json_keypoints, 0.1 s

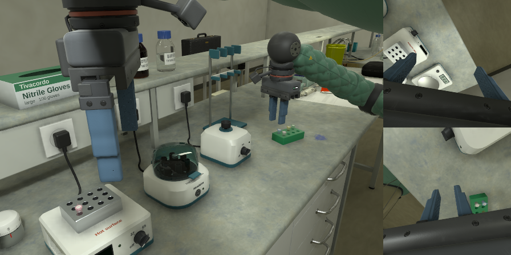R 441 -608 144, 0 1 -100, 45 -89 0, 27. L 803 -98 328, 0 0 -100, 0 100 0, 110. Camera 737 199 465, -4 -92 -39, -100 5 -3
{"right": {"points": [440.9, -609.1, 264.2, 430.8, -587.2, 144.3, 451.8, -629.2, 144.1]}, "left": {"points": [803.1, -98.5, 447.9, 802.9, -33.3, 328.0, 802.9, -163.3, 327.8]}}

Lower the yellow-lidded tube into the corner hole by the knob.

{"right": {"points": [416.7, -643.4, 262.3, 406.0, -622.1, 142.4, 427.0, -664.1, 142.3]}, "left": {"points": [803.2, -98.0, 447.5, 803.0, -32.7, 327.7, 803.0, -162.7, 327.3]}}
